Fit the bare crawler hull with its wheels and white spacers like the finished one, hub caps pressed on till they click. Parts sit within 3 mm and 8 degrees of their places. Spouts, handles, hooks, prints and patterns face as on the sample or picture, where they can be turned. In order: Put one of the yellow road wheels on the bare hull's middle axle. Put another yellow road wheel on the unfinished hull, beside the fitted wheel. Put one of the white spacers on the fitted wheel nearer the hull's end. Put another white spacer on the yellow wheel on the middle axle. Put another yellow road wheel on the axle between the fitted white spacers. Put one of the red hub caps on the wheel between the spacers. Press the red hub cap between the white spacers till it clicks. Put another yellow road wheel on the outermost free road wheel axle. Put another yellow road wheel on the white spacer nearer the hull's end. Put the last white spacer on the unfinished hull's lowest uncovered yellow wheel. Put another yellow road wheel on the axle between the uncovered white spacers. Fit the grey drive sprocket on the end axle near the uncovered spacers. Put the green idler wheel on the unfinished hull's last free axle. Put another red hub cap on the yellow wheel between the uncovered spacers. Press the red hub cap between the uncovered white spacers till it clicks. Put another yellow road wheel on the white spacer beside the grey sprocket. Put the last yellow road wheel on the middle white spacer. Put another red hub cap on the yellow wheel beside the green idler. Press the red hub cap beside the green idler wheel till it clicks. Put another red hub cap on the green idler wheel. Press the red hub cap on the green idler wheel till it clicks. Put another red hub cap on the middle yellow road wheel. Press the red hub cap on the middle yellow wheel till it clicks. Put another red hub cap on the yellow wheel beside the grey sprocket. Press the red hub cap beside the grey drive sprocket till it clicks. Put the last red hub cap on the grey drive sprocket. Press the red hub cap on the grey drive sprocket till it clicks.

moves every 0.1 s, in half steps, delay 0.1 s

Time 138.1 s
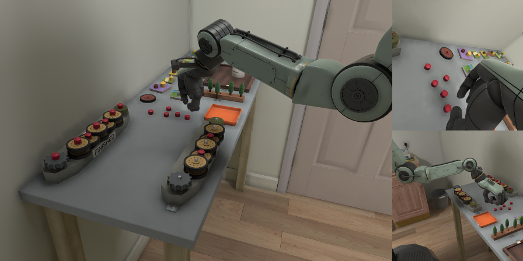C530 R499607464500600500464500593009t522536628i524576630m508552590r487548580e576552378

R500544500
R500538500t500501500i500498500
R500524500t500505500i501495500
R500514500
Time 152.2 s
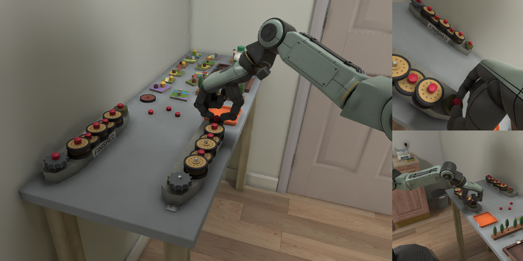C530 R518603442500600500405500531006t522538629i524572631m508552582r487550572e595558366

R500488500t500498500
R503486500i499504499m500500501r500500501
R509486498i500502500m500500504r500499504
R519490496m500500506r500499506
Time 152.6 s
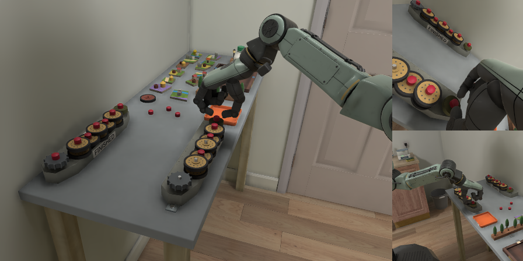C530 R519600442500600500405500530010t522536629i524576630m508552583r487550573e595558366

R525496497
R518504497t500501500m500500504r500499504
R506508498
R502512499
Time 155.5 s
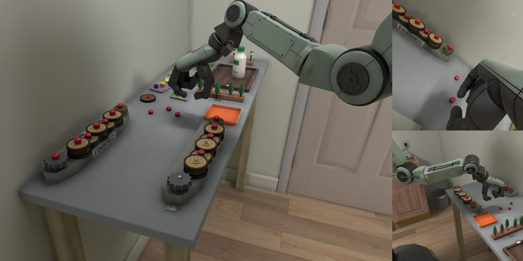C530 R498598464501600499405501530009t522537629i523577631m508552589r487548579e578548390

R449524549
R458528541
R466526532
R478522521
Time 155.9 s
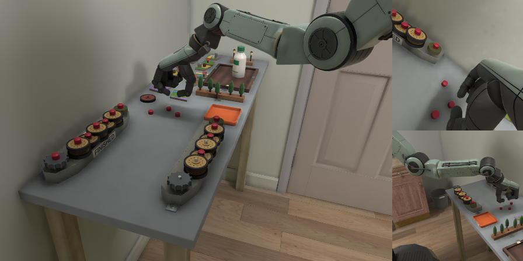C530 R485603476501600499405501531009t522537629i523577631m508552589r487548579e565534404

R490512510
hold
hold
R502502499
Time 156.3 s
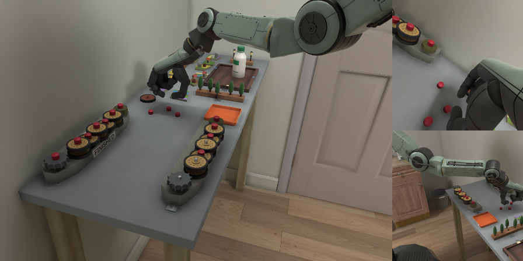C530 R483605478500600500405500531009t522537629i523577631m508552589r487548579e564533406

R500508500
R500528500
R501544502
R500544500
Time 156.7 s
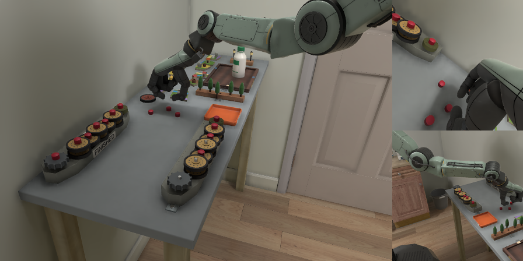C530 R483610478500600500405500531009t522537629i523577631m508552589r487548579e563531407

R500534500t500501500i500497500
R500524500t500504500i500495500
R500512500
R502506499i500495500
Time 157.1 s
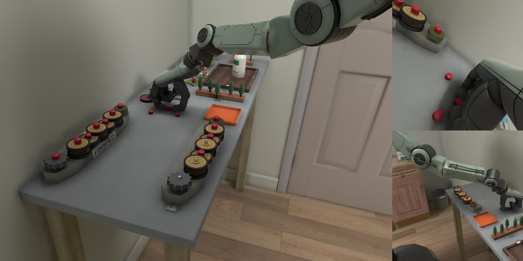C530 R483616478500600500405500531005t522539629i524573630m508552589r487548580e561528409

R502506499t500499499i500498500
hold
Rt501501498i501498499m500500497r500500497
Rt501503498m500499496r500500496
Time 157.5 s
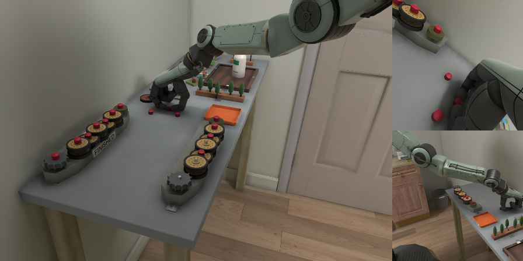C530 R483616478500600500405499531004t522538628i524571630m508552589r487548579e561528409

R503502498t501504499i501496499
R503496498m500500496r500500496
R500490497m500500496
R501484494t500504499m500500496r500500497
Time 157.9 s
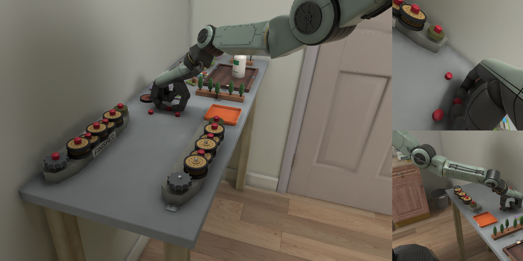C530 R483616478500600500405500531002t522540628i525570630m508551585r487548575e562529409

R503478488i500496499m500500496r500501497
R509474476m500500496r500501497
R514468468m500500496r500501497
R515466459
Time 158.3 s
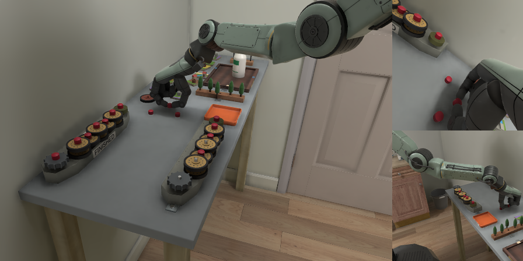C530 R484612475500600500405500531002t522540628i524570630m508552580r487549571e565535403

R519464451m500501498r500501498
R521464445
R524464438
R528462427t501504499i501496498m500502499r499502499
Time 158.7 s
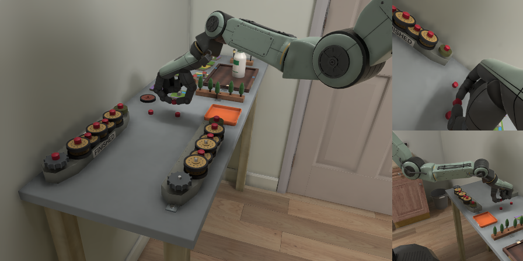C530 R488604465500600501405499531002t522540628i524570631m508552577r487550569e572545392

R531468420
R531480418
R532492415
R533500416
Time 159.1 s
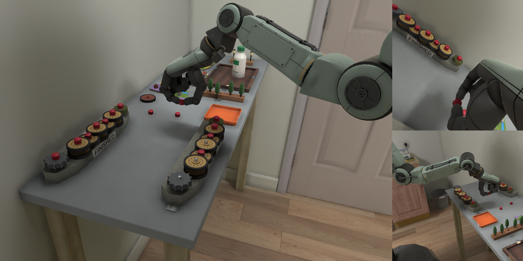C530 R495597448499600501405499531003t522540628i525570630m508554576r486552568e581553378

R531502418499498498500
R531502418
R531502418
R531502418
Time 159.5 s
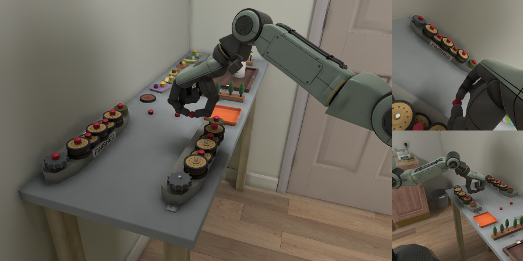C530 R503597428500600501405500531003t522540628i525570630m508554576r486552568e594559361

R530502423
R525506437
R517508453
R510510473
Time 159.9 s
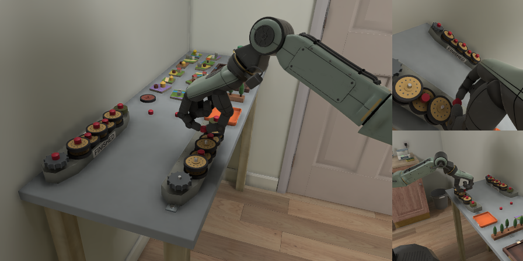C530 R509597412500600501405500531003t522540628i525570630m508554576r486552568e604560352

R505508489
hold
R500502500
hold
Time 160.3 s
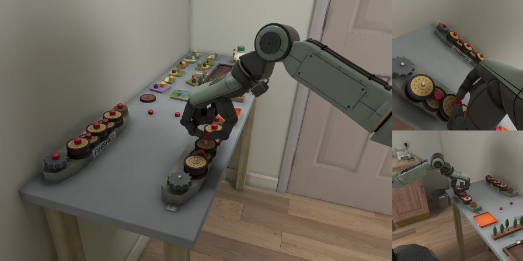C530 R510599409500600500405500531003t522540628i525570630m508554576r486552568e605560351

hold
hold
R497504500
R497510500
R500512500
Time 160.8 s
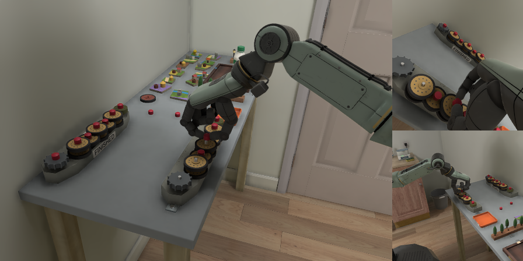C530 R510599409500600500405500531003t522540628i525570630m508554576r486552568e605560351

hold
hold
hold
R500504500
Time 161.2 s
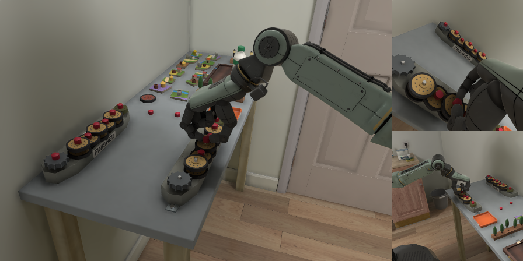C530 R510601409500600500405500531003t522540628i525570630m508554576r486552568e605560350

hold
hold
hold
R502502499t500502500i500498499
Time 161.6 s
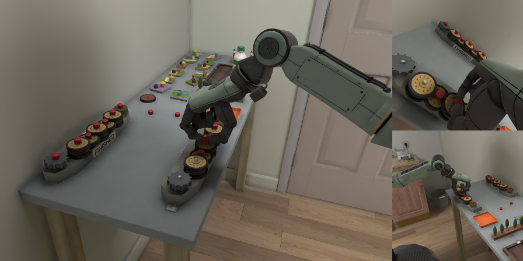C530 R510601409500600500405500531003t522540628i525570630m508554576r486552568e605560350

R500504500t500500499i500499500
Rt500499500i500501500
R500498500
Rt500499500i500501500
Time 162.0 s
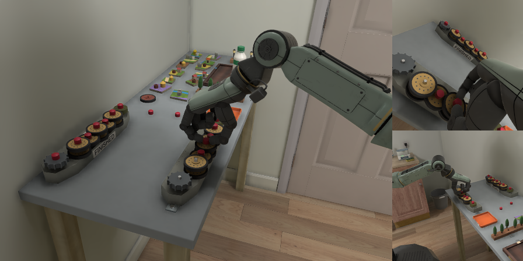C530 R510602409500600500405500531005t522539629i524571631m508554576r486552568e605560350

R500496500t500498500i500501500
R500492500t500495500i499504499
R500488500t500497500
R504486499t500499500i499504500m500499504r500499503
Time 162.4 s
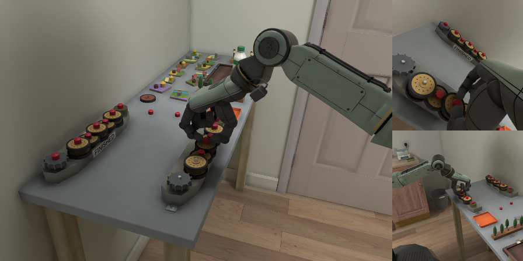C530 R510601409500600500405500531008t522537629i524572630m508554576r486552568e605560350

R509486498m500498508r500499506
R519490499t500501500m500498509r500499506
R526494498m500499509r500499507
R519502499r501499505
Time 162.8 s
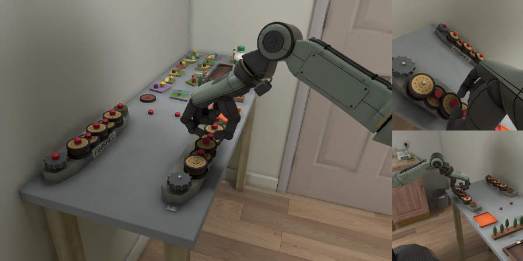C530 R513598409500600500405500531010t522536629i523576630m508552584r486551573e607560349

R507508500m499501504r501498505
R500514500
R500518497r500499502
R505526496m500500501
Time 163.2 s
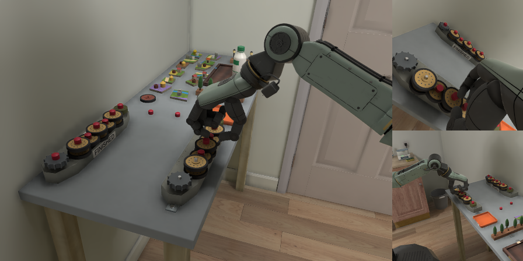C530 R514599409499600501405499531009t522536629i524575629m508553589r487548579e608560348

R506536495
R508544494i499502504
R511550492i499503506
R513548491
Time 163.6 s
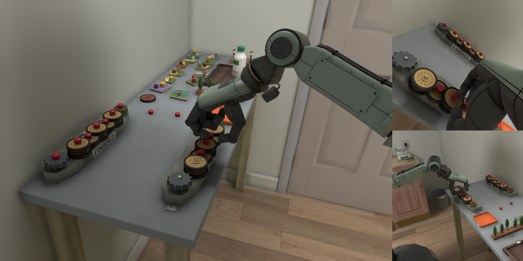C530 R514600410496600501405496531009t522536629i524575625m508552589r487548580e608560347

hold
Ri498503509
Ri498503510
R511544492
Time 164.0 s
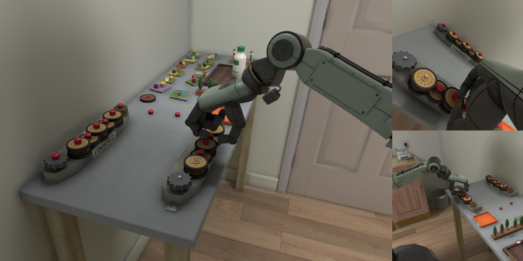C530 R514600409495600501405495531009t522536629i524575625m508553590r487548580e609560347

R510530493i498505511
R508514494i498506512
R505500496i498506510
R502488499
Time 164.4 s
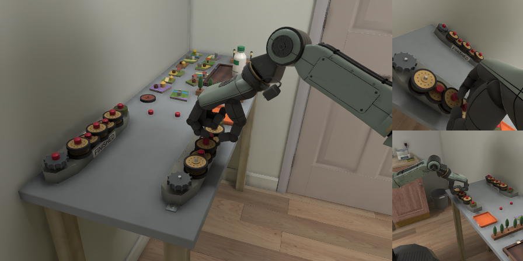C530 R514598409498600500405498531009t522536629i524575633m508553590r487548580e608560348

R498488501i498506505
R496490508i499505502
R488490528i499502499
R481492549i501498495
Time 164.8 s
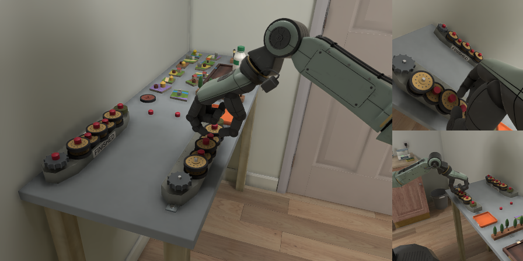C530 R514596410500600500405500531012t522536629i522581637m508553590r487548580e606560349

R472496570i501496494
R465500585
R463500592
R463500592i500499499
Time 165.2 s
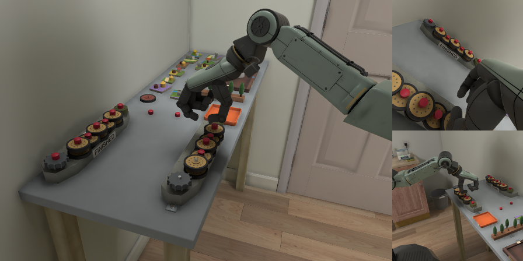C530 R506595429500600500405500531010t522536629i523577631m508553590r487548580e593559363

R463498592
R463500592
R463508592
R465518590
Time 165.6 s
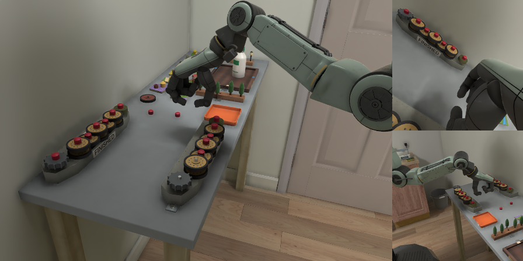C530 R498596450501600500405501530010t522536629i523577631m508553590r487548580e581553380

R467530584501502502500
R470538577
R477536557
R484530536
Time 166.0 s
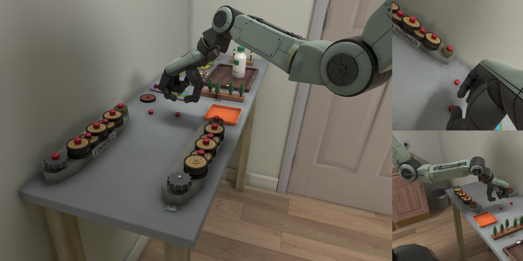C530 R492602465500600499405501531010t522536629i523577631m508553590r487548580e575546391

R493518518
R498506504
hold
hold
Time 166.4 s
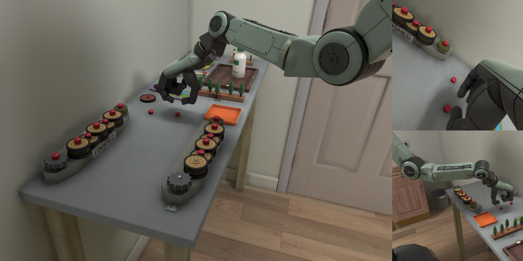C530 R490606469500600500405500531010t522536629i523577631m508553590r487548580e572543395

R498524501
R498544501
R500546500
R500538500t500501500i500498500
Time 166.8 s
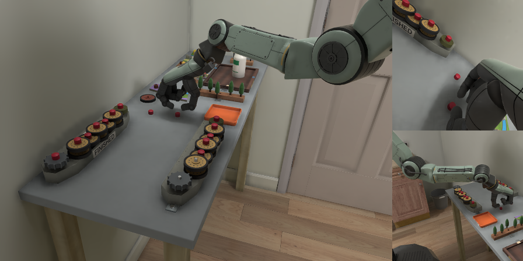C530 R490613469500600500405500531010t522536629i523577631m508553590r487548580e571542396

R502526499t501504500i501495500
R502514499
R500506500i500495500
Rt500502500i500495500
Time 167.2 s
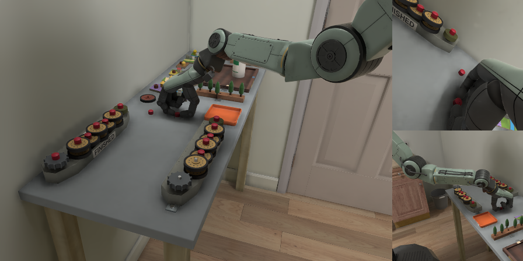C530 R490616469500600500405500531004t523539629i524573630m508553590r487548580e571542396

Rt500497500i499500500
Rt500500499i500499499m500500498r500500498
Rt500502498i500498499m500500496r500500496
R502502499
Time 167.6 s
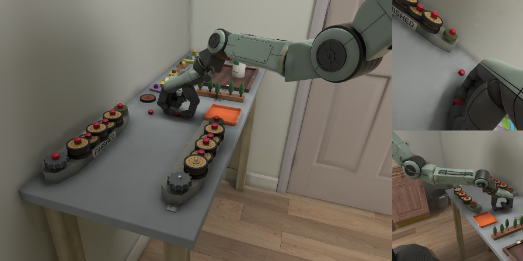C530 R490616469500600500405500531005t522538628i524571630m508553589r487548579e571542397

R502496499t500504499i500496500m500500496r500500496
R500490497m500500496r500500497
R501482494i501496499m500500496r500500497
R502478486t501504499i501496498m500500496r500501497
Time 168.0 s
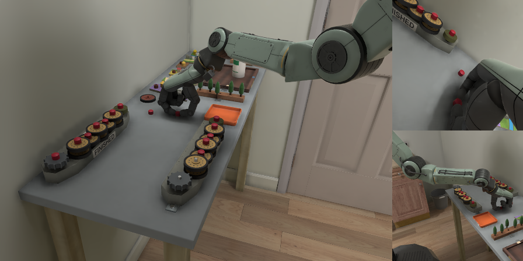C530 R490614468500600500405500531003t522540628i524570631m508553583r487548573e572543395

R507466465t501505499i501495498m500500496r500501497
R510454446r500501497
R512450429m500500497r500501497
R512450419m500501497r500501497
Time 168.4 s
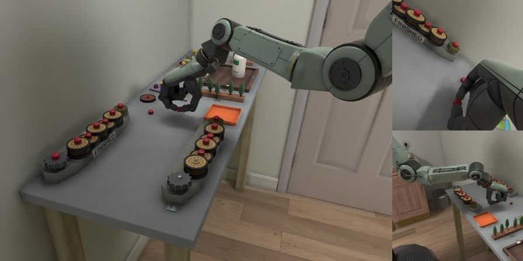C530 R492607460500600501405499531002t522540629i524570631m508553579r487550570e575547389

R515456412
R515462409m500501498r500502499
R515476409
R515490409
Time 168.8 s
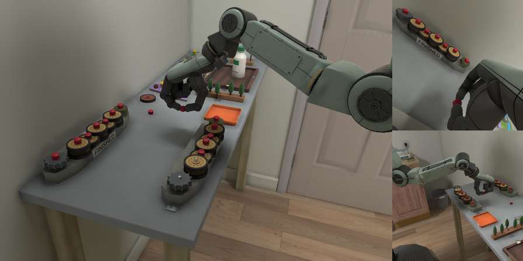C530 R496597438499600501405499532003t522540629i524570631m508554576r487552568e585556371

R517498408
R516500407
R515502409499498498500
R515502409
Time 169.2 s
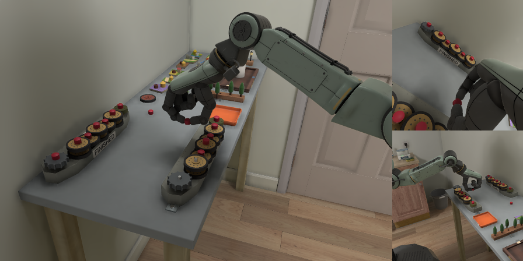C530 R499597420500600501405500531003t522540629i524570631m508554576r487552568e592559362

R515500409
R517500411
R515504419
R512508432
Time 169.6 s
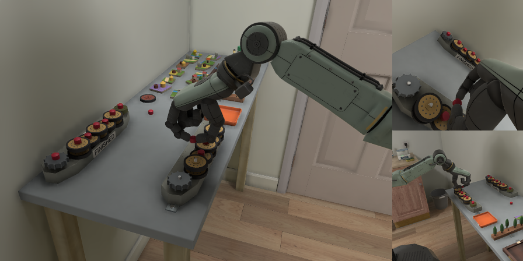C530 R503597400500600501405500531003t522540629i524570631m508554576r487552568e602560352

R509508454
R505510476
R501508492
hold
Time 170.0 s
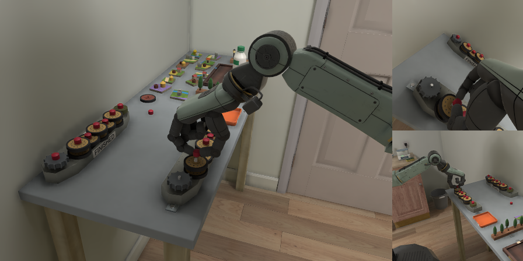C530 R504599392500600501405500531003t522540629i524570631m508554576r487552568e609560348

hold
hold
R500502500
R498504501
R498508501
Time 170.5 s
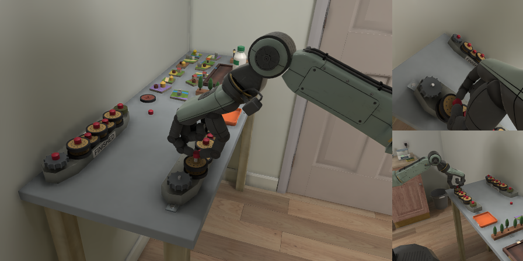C530 R504599391500600500405500531003t522540629i524570631m508554576r487552568e609560348

R500512500
hold
R500500500
R500500500
